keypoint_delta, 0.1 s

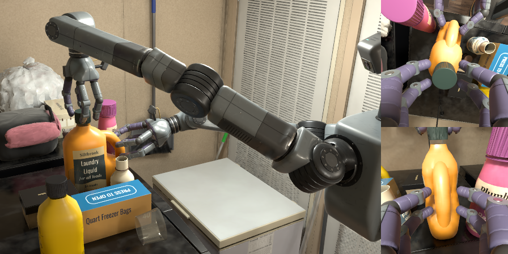R -218 575 1272, -89 26 -37, -38 0 92, 48, tips 22 -34 176, 22 34 176, -22 34 176, -22 -34 176. L -318 444 1218, 0 100 0, 66 0 -75, 53, tips 22 37 176, 22 -36 176, -22 -37 176, -22 36 176. Camera 2014, 1 37 93, 100 -3 0

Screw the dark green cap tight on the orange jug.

R499500499502501496499501504t500500500i500500500m500500500r500500500 L499500500504500496498500503t500500500i500500500m500500500r500500500
